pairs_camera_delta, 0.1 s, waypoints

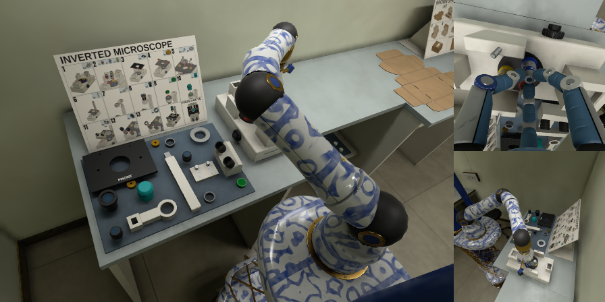R 124 -167 957, -14 60 78, 13 80 -59, 13, tips 0 -14 147, 12 8 147, -13 7 147. Base. Camera 754, 14 -61 -78

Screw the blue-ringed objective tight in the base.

position x=+2 y=+0 z=+0 rotation rx=-0.3 ry=-0.2 rz=-0.5 grip=-13 thumb thumb_x=+0 thumb_y=+4 thumb_z=-1 index index_x=-3 index_y=-3 index_z=-1 middle middle_x=+4 middle_y=-2 middle_z=-1 | base forward=+1 left=+1 turn_left=+0.0
